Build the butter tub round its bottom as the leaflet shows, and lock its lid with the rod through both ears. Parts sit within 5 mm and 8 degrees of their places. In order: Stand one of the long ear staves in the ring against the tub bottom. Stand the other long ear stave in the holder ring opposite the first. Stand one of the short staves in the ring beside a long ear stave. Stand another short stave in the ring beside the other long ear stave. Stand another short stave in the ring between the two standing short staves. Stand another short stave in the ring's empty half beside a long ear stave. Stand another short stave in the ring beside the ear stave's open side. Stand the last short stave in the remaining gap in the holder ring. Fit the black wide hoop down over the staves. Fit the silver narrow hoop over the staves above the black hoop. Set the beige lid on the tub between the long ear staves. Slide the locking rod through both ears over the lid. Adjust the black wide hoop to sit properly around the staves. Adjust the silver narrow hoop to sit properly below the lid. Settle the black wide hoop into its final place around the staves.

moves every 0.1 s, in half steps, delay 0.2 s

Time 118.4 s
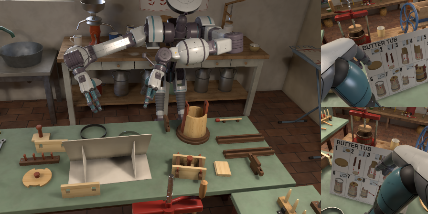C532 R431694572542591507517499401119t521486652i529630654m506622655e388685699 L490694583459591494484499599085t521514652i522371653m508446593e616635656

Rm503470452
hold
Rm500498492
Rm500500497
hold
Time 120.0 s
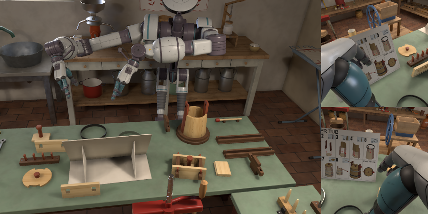C532 R383694605543590496493499400086t522486652i522629653m509554593e373685740 L444694601459591504508499600085t521514652i522371653m508446593e583635641

hold
hold
hold
hold
hold
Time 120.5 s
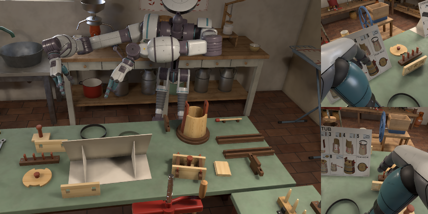C532 R381694607542591495491499400086t522486652i522629653m509554593e373685742 L441694602458591505510499600085t521514652i522371653m508446593e582636640

hold
hold
hold
hold
hold
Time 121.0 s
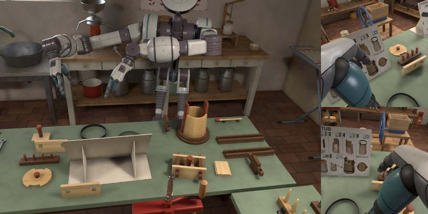C532 R380694608542591495491499400086t522486652i522629653m509554593e373685742 L441694603458591505510499599085t521514652i522371653m508446593e582636640

hold
hold
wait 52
R504532500 L498532500
R506562499t500502501i500498501 L496562500t500496501i499503501
R508580499 L496582500t500498501i499502501e491544493
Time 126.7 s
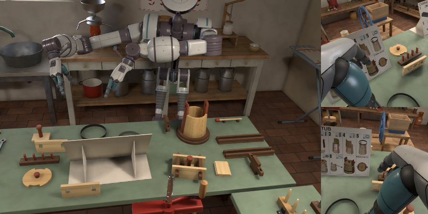C532 R381695608542591495490499400086t522486652i522629653m509554593e372686742 L441695603458591505510500599085t521514652i522371653m508446593e581636640

R506570497i500496502 L494572499t500496501i500504501e496532496
R506564499t500504501 L496566500e494532497
R508558499t500502501i499500500 L498562500t500499500i500501500e492536497
R508558501t500505501i499500500 L500562500t500497501i500500499e494536497
R508556499t500505500i500497500 L498558498i500499500e494534499
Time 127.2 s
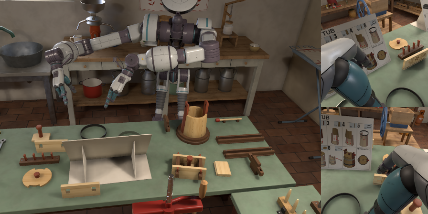C532 R382712607542591495490499400079t522490653i522624655m509554593e373689745 L440712603458591505510499599077t521510653i522379655m508446593e580644639

R506558499 L496560500t500490502i500505501m501500497e492536499
R504558500i500495500 L496558500t500499500i500497499m501500500e492534499
R504558502t500501500i500495500 L498562500t500499499i500499498e492536499
R504556502t500502500i500495500 L498560500t500499499i500497498m500500501e494536501
R504554500t500504499i500495500 L496558500t500498499i500503498e490536501
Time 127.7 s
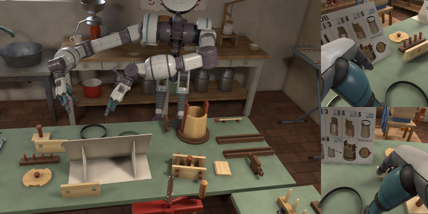C532 R384726607542590496490500400072t522495653i522620655m509554593e374694747 L439727603458591505510499599068t521504654i522385657m509446592e578653639

R506558499t500499500i500495501 L496560500t500496500i500501499e490538501
R506560499t500514502i501481501m500500497 L496562500t500496500i500504500e490540501
R504556500t500502500i500498500m500500501 L496558500t500495500i500505500e490536503
R504556500t500505499i500500499m500500501 L496558500t500496500e490536505
R506556501502500502500t500501498i499503499 L498560500t500495500i500504500e490538505
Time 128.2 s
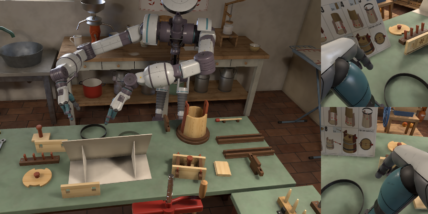C532 R385742607542590495490500400053t522505655i522603656m509554591e376700749 L438743603458591505510499599062t522499653i522387655m509446593e575664639

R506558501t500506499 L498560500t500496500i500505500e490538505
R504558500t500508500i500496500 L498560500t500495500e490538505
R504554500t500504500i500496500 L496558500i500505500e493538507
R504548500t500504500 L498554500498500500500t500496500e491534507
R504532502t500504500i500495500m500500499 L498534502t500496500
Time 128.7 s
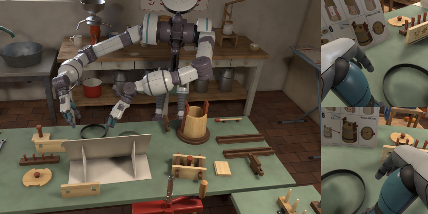C532 R386756607542591496490501400049t522510654i522605655m509554593e378705748 L438758603458591505510499599052t522493653i522394655m509446593e572674640

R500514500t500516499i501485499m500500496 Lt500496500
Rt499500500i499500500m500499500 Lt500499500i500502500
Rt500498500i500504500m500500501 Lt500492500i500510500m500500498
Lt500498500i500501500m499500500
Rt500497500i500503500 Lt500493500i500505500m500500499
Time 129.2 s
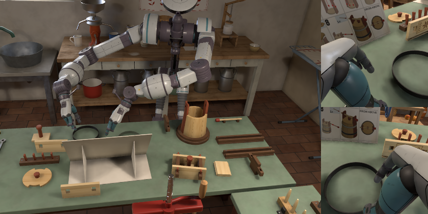C532 R387760607542591496490500400041t521516654i521600655m509554592e379707748 L437762603458591504510500599046t522488653i522399655m509446592e572676641

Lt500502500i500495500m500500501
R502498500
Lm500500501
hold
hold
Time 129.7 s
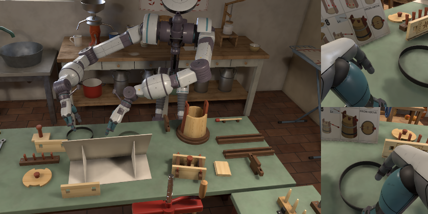C532 R387760607542591496490500400045t521513654i521603655m509554593e379707748 L437763603458591504510500599044t521486653i522398655m509446593e572676641

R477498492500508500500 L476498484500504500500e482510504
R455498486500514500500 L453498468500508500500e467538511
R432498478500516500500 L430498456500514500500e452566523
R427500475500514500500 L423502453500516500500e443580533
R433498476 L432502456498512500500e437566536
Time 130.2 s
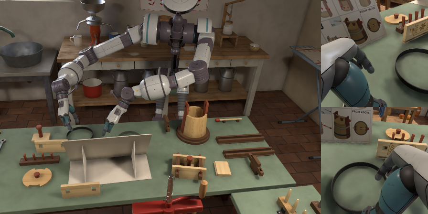C532 R381759605541591494484501401045t521513654i521603655m509554593e379707747 L432762599458591506514500599045t521487653i522397655m509446593e568679642

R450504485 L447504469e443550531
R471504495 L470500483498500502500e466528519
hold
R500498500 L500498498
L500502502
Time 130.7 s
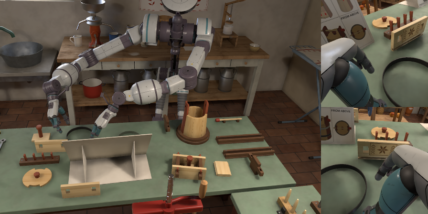C532 R368760601542591492480501402045t521513654i521603655m509554593e381708740 L418762591459591509521499598045t521487653i522397655m509446593e555693649

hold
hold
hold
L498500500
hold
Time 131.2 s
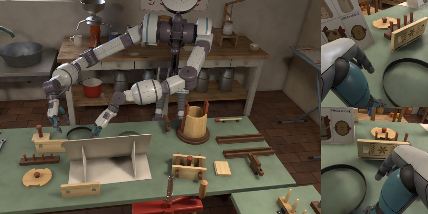C532 R368760601541591492479500402045t521513654i521603655m509554593e381708740 L418762591459591509521500598045t521487653i522397655m509446593e555693649

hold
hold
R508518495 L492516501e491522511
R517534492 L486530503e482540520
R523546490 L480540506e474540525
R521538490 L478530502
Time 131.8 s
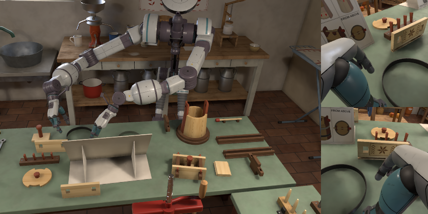C532 R369761601541591492480500402045t521513654i521603655m509554593e382710740 L417764591458591509521500598045t521487653i522397655m509446593e553697651

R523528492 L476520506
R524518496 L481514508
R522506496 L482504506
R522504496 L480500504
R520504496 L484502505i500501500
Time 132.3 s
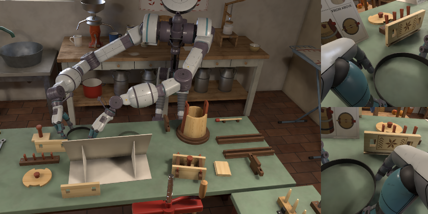C532 R374769599541591492479500402046t520512653i521603655m509554593e384713739 L412770592459591509521500598046t521487653i521396655m509446593e546700655

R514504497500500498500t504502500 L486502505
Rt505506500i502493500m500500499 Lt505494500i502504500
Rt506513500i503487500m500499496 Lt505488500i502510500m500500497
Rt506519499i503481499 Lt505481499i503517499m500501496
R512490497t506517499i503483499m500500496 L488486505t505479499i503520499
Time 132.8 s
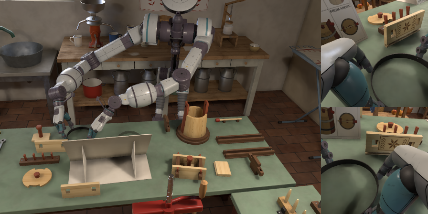C532 R376769599541591492478501402048t517512653i520606654m509554592e384713739 L411770592459591509520500598049t517489653i520395654m509446592e545700656

R512464495t506515500i503485500m500500496 L488460505t506481499i503517499m500500496
R512436495t506510500i502489500m500500496 L488432505t507485500i503514500m500500496e506466483
R512418497t507507500i502492500m500500496 L489416507t509490500i502510500m500500496e508456481
R512414499t507505500i501494500m500500496 L489412509t509493500i502507500m500500496e506456481
R510414499t507503500i501495500m500500496 L489412509t509495500i502505500m500500496e504458484
